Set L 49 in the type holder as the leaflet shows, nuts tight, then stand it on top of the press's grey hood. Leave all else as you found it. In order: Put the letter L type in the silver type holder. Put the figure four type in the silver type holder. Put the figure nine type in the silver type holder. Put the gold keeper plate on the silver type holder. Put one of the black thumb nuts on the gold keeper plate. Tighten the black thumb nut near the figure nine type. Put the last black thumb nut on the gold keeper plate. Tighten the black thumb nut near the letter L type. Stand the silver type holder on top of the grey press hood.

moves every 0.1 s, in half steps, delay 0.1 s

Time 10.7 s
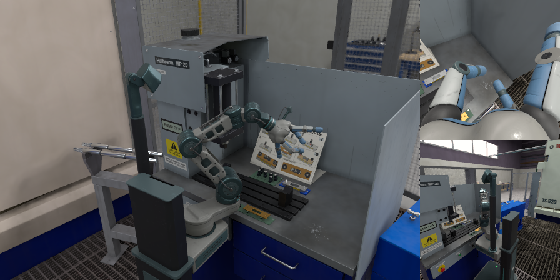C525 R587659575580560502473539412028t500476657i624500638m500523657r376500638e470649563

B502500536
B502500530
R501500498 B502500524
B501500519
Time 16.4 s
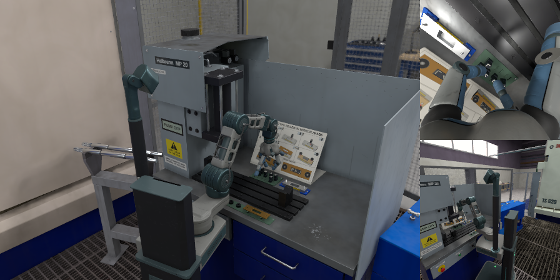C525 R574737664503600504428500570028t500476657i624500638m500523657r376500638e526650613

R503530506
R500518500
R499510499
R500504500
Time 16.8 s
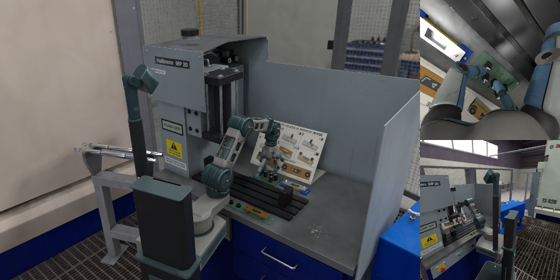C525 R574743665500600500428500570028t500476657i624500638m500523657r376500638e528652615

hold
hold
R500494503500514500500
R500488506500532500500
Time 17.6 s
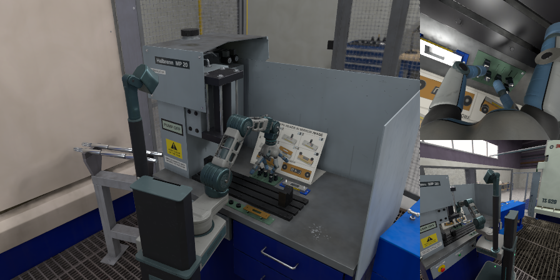C525 R573741668500600500465500594028t500476657i624500638m500523657r376500638e527654618

R494498530500594500500
R493500531500594500500
R493502531500594500500
R493502529500592500500
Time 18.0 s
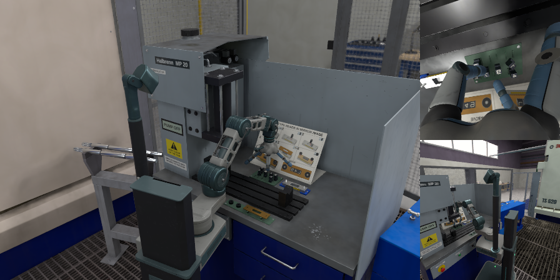C525 R572741675499600500534501594028t500476657i624500638m500523657r376500638e526658623

R495502526499582499500
R495504520500566500500
R496512513501542499500
R500516506501522499500
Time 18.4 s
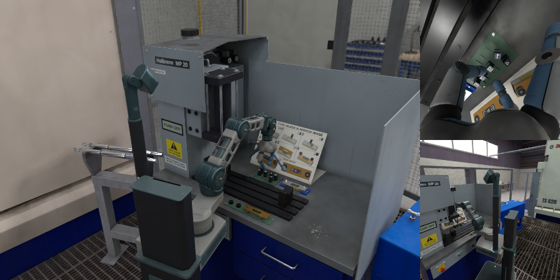C525 R571741680499600500579501561028t500476657i624500638m500523657r376500638e525661627

R500516503500508500500
R500512500
hold
hold
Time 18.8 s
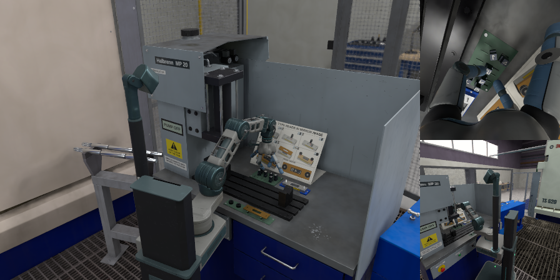C525 R571744680499600500583501556028t500476657i624500638m500523657r376500638e525662627

R500500500
hold
R500500500500498500500
R500492500500486500500
R501486499500470500500
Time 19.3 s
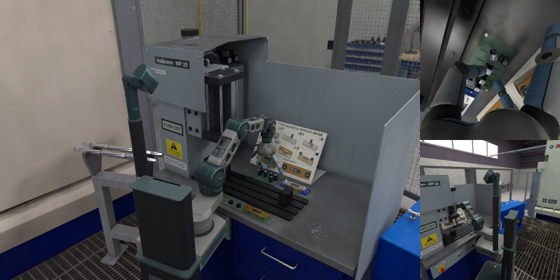C525 R571744680499600500581501558028t500476657i624500638m500523657r376500638e525661627

R502480491500448500500
R505480486500428500500
R510482477501414501500
R513486471501408501500
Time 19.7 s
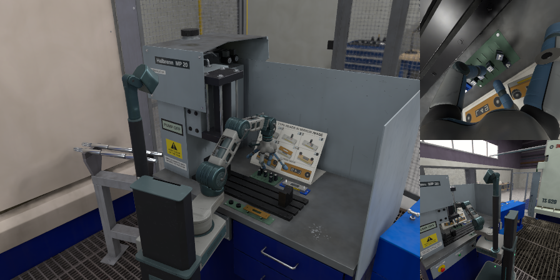C525 R571740678500600500549500587028t500476657i624500638m500523657r376500638e526658624

R513492468500404500500
R511498467500402500500
R513500468500402500500
R514500467500406500500
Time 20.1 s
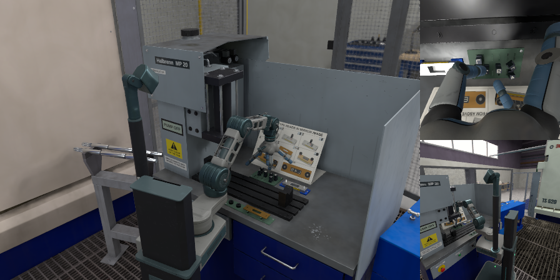C525 R574739671500600500479500598028t500476657i624500638m500523657r376500638e529655618

R511502470500416500500
R509504478500432500500
R505510486500456500500
R503516494500478500500
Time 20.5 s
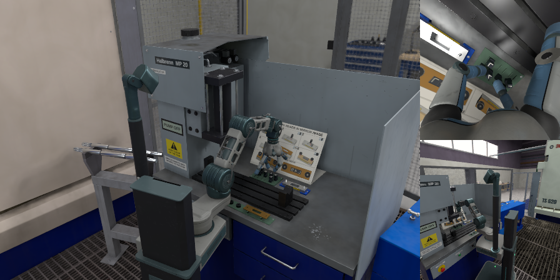C525 R577740666499600500429499571028t500476657i624500638m500523657r376500638e531653615

R501516499500492500500
R500512500
R500506500
hold
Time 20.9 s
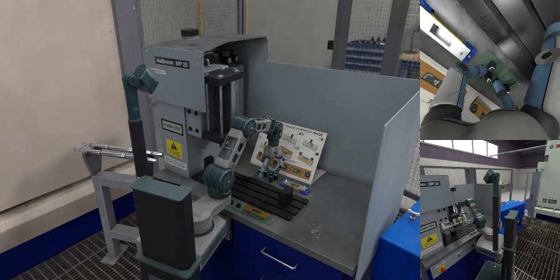C525 R577743665499600500425499566028t500476657i624500638m500523657r376500638e531654615

hold
R496508496
R491516492e490496505
R493526493e493502507
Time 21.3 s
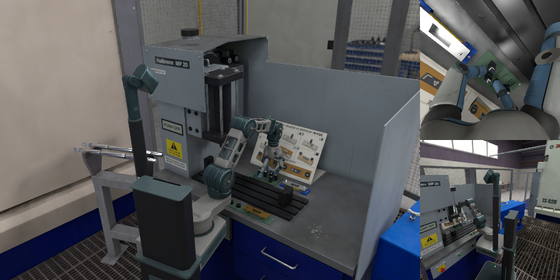C525 R576744665499600500425499566028t500476657i624500638m500523657r376500638e530653615

R496532499e500508508
R500532500e506510508
R500526500e506506505
R499518499
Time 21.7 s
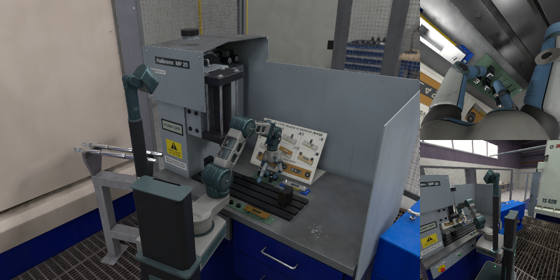C525 R576750664499600500425499566028t500476657i624500638m500523657r376500638e531655617

R500510500
R501504501
hold
R500500500
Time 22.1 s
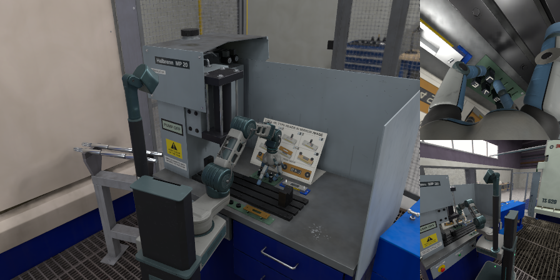C525 R576752664499600500425499566028t500476657i624500638m500523657r376500638e531656617

hold
Rt500506500m500495500
Rt500503500m500498500
Rt500505498i497500502m500492497r503500502
Rt500505500i500500501m500495500r500500501
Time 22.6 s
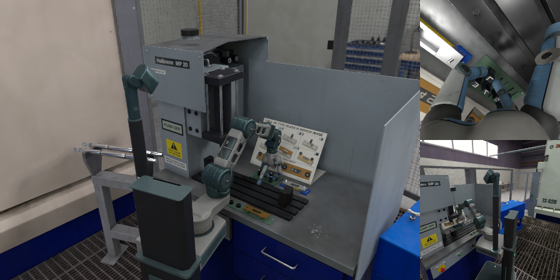C525 R576752664499600500425499566020t500481657i623500638m500520657r377500638e531656617

Rm500497501
Rt500503501m500498502
Rt500501499m500498499
Rt500505497i498500502m500491495r502500502
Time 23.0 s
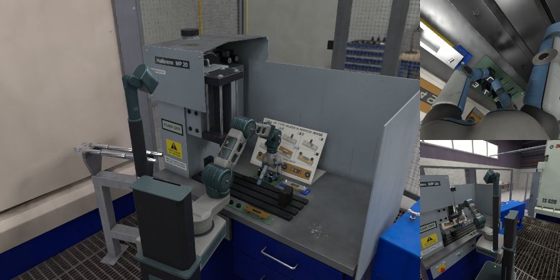C525 R576752664499600500425499566014t500484658i624500638m500517658r376500638e531656617

Rt500510494i495500505m500485491r505500505
Rt500511494i493500506m500483490r507500506
R500496500i493500506m500484491r507500506
R500484500i493500505r507500505
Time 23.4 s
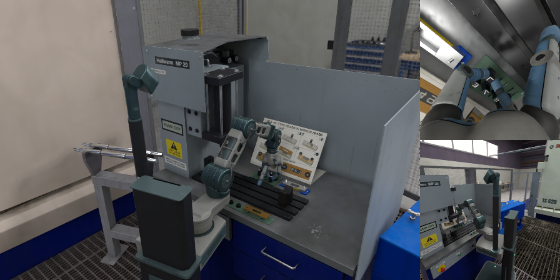C525 R576752664499600500425499566011t500485656i617500644m500515656r383500644e531655617

R500470497i493500505r507500505
R488462486i493500505r507500505
R476462473i493500505r507500505
R460474452i493500504r507500504
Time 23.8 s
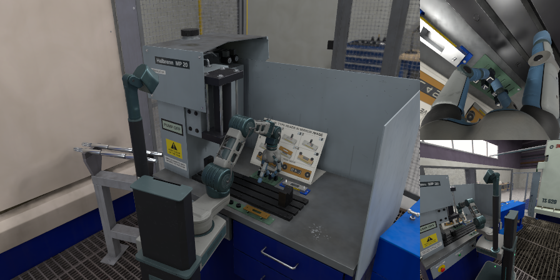C525 R573745661500600500425499566011t500485656i609500650m500515656r391500650e528651613

R446488437i496500502r504500502
R440498429
R440502432i496500502r504500502
R448506441i495500503r505500503
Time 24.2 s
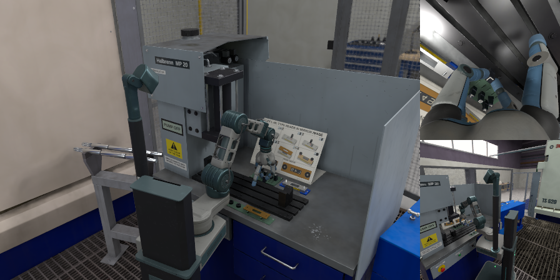C525 R561744647500600501425499566011t500485656i604500653m500515656r396500653e518642603

R461512454
R478520471
R491522489
R497518497
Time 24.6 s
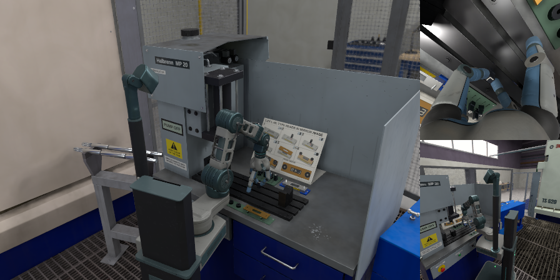C525 R556748640500600500425499566011t500485656i600500655m500515656r400500655e515640599

R500512500
hold
hold
hold
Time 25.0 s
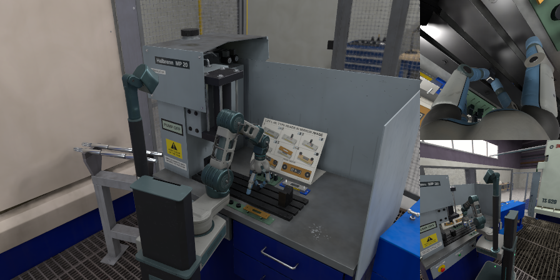C525 R556750640499600500425499566011t500485656i600500655m500515656r400500655e516640600

hold
Rt500505498m500492496
Rt500499500m500499500
Rt500498500m500502500
R500496500500506500500t500496500m500504500
R500496500499542499500t500493500i507500496m500508500r493500496
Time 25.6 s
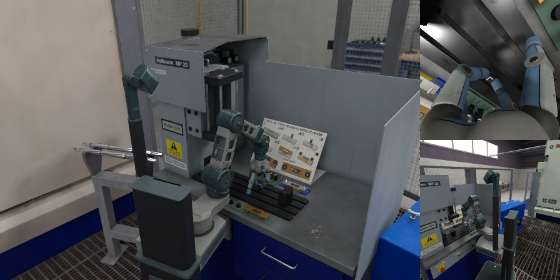C525 R556749640499600500425499567015t500483657i600500655m500517657r400500655e515640600

R500498500499582499500t500493500i513500492r487500492
R499500501500602500500i514500491r486500491
R499500499500606500500t500498501i513500491r487500491
R499500499500606500500i512500491r489500491
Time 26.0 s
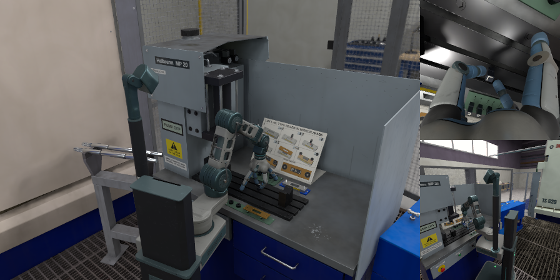C525 R556749641500600500476500597029t500476657i613500648m500524657r387500648e513640602

R500500500500604500500i509500492r491500492
R500502500499604501500m500501501
R500502500499598501500i503500497
R500500500500560500500r498500499
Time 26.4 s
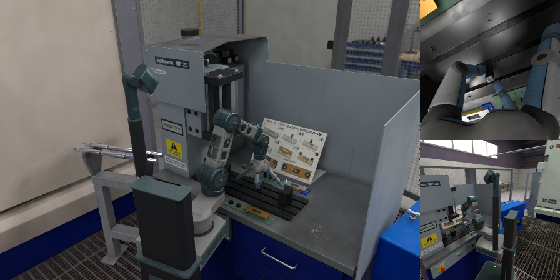C525 R555749640499600500552501586031t500475658i623500639m500525657r377500639e511641604

R500500500500520500500
R501500499500502500500
hold
R500500500t500507500m500493500
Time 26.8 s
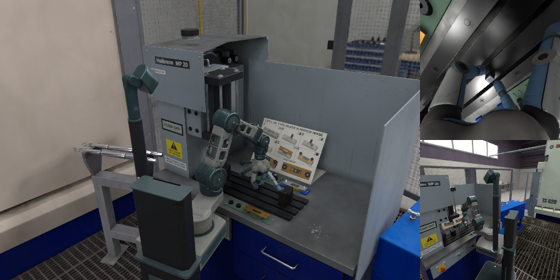C525 R556749640499600500566501575031t500475658i624500639m500525658r376500638e511641604

Rt500504499m500496499
Rt500506497i499500501m500491496r501500501
Rt500505500i500500499m500494500r500500499
Rt500503501m500497501r500500499
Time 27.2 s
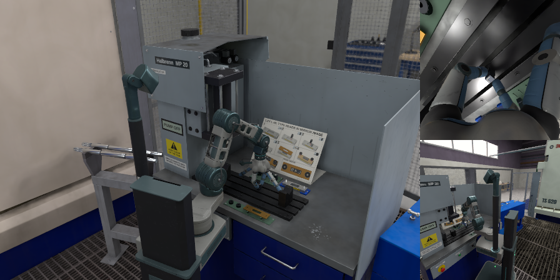C525 R556749641499600500566501575018t500482656i623500639m500518656r376500638e511641604

Rt500502501i501500499m500498501r499500499
Rt500502500m500498500
Rt500505498i500500501m500492497r501500501
Rt500509496i494500505m500486493r506500505
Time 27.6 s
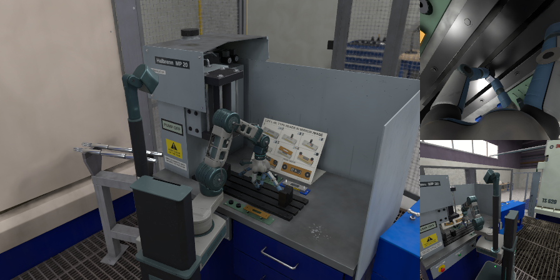C525 R556749641499600500566501575013t500484657i624500638m500516658r375500637e511641604

Rt500511494i493500506m500482490r507500506
R500498500i493500506r507500505
R500482500t500511494i493500505r507500505
R500462500i493500505r507500505
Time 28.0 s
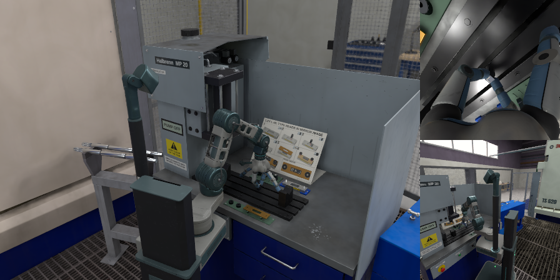C525 R556749640499600500566501575010t500486657i617500644m500514657r383500644e511641603

R506440500i493500505r507500505
R514426502i493500505r507500504
R538424503i493500505r507500504
R564432504i493500504r506500504
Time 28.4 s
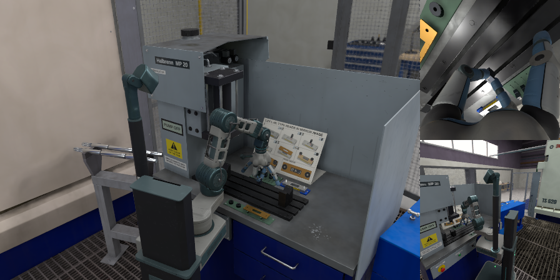C525 R558735641500600500566500575010t500486657i609500650m500515657r392500649e508639600

R588452505
R601470506r504500503
R605486507i496500502m500482490r506500503
R605498507i495500502r506500503
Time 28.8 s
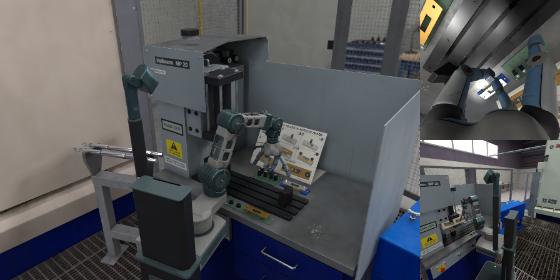C525 R577726642499600500566501575010t500486657i603500653m500515657r397500653e523644602

R605510507
R602520507
R595538506
R582554505
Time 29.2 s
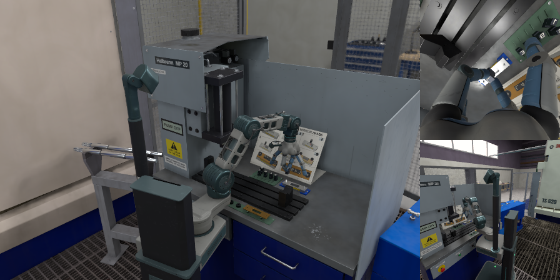C525 R599729644498600499566502575010t500486657i598500655m500514657r402500655e541656606

R554564503
R526564502
R509550502
R501536501
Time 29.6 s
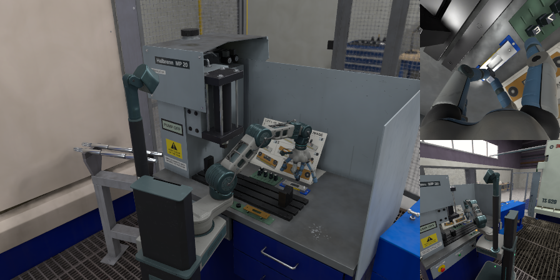C525 R609742644499600499566501575010t500486657i598500655m500514657r402500655e549664608

R500522500
R499514499
hold
hold
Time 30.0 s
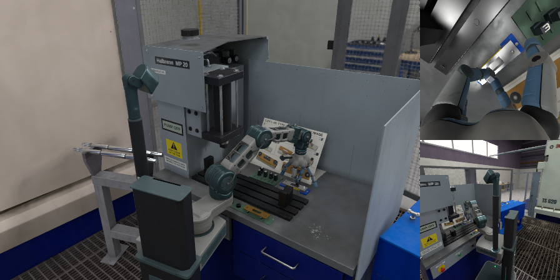C525 R609746644499600500566501575010t500486657i598500655m500514657r402500655e549664608

hold
R500500503
R499502504
R500504503
R500506500
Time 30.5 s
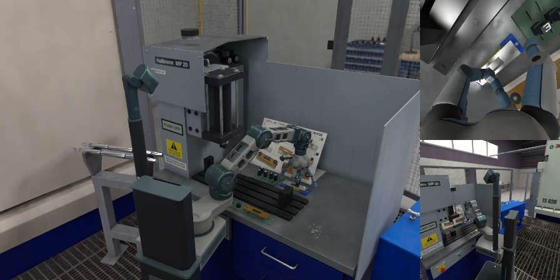C525 R609747645499600500566501575010t500486657i598500655m500514657r402500655e549665608

R500508500
R500510500
R500508500
R500508500
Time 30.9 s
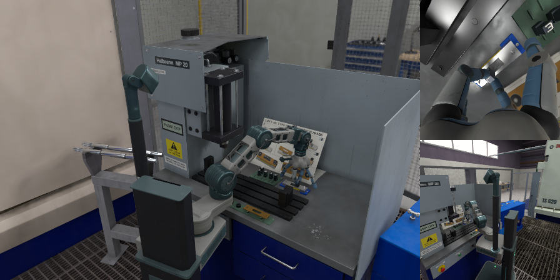C525 R609749645499600500566501575010t500486657i598500655m500514657r402500655e550665609

hold
hold
hold
R500504500
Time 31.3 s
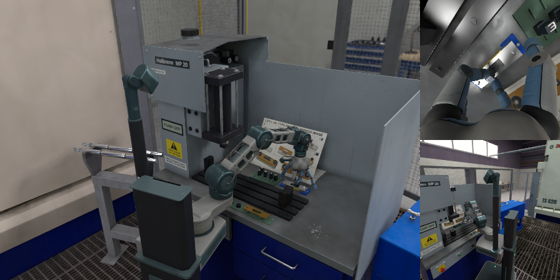C525 R609750645499600500566501575010t500486657i598500655m500514657r402500655e550665609

R501510499
R501512499
R501510499
R501506499
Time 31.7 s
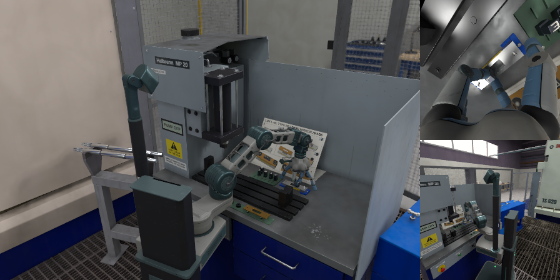C525 R609752644499600500566501575010t500486657i598500655m500514657r402500655e550666609

R500504500
R500502500
hold
hold
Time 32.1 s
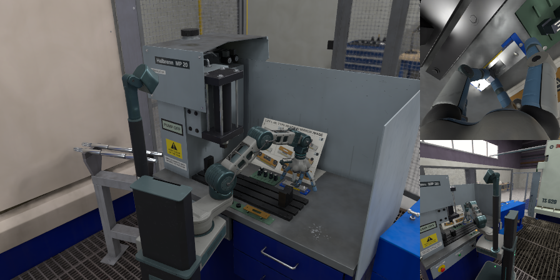C525 R609752644499600500566501575010t500486657i598500655m500514657r402500655e550666609

R500500500500502500500t500505497m500491495
Rt500501500m500501500
Rt500498500m500502500
R500494500t500496500m500504500
R500482500500498500500t500494500i508500496m500505500r493500496
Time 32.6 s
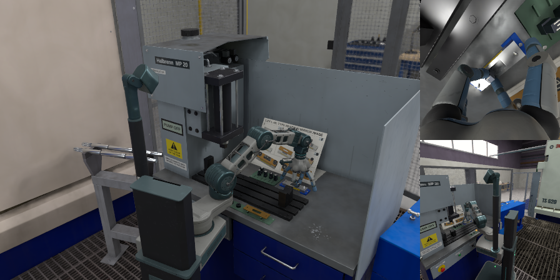C525 R609752644499600500566501575014t500484657i598500655m500517657r402500655e550666609

R500464500500494500500t500495500i517500491m500505500r486500492
R496444504500472500500i518500489r485500491
R489432512500444500500i514500490r483500489
R474430528500422500500i508500493r487500490
